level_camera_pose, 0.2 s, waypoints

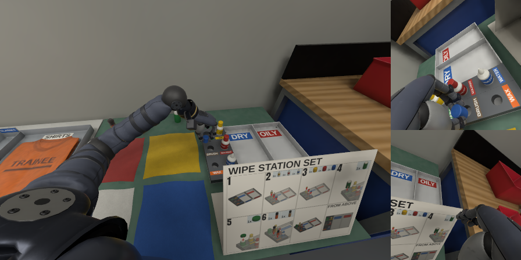R 403 233 111, 0 100 0, 41 0 91, 96, tips 15 -12 123, 21 106 124, 4 106 125, -13 107 122, -28 104 102. L 41 415 386, 0 100 0, -94 0 -34, 13, tips 16 -32 124, 24 -60 126, 6 -60 125, -10 -43 56, -22 -42 51. Base. Head 24 44. Camera 566, 0 69 72, 100 0 0
R601558278500600500541500591096t500500500i500500500m500500500r500500500l500500500 L510604346500600500406500466013t500500500i500500500m500500500r500500500l500500500 B500500500 E500500

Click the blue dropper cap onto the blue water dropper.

L528603338500600500403500477000t503471488i497517493m500513493 B501500500
